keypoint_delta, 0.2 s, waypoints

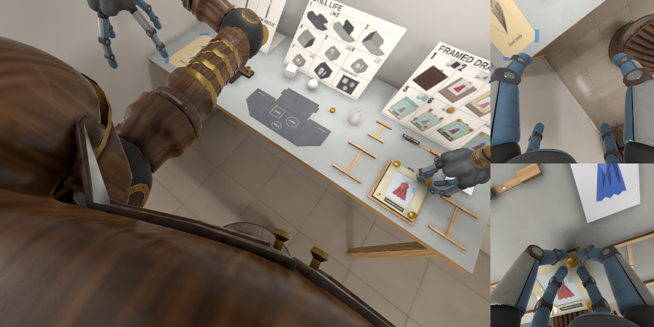R 689 703 260, 0 100 0, -26 0 -97, 34, tips 0 -27 179, 27 0 179, 0 26 179, -27 0 179. L -359 423 643, 0 100 0, 89 0 -45, 195, tips 0 110 179, 110 0 179, 0 -110 179, -110 0 179. Base. Camera 741, 0 90 43, 100 0 0

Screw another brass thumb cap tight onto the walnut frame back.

R500500501498500495500500504t500502500i498500500m500498500r502500500 L500500500500500500500500500 B500500500
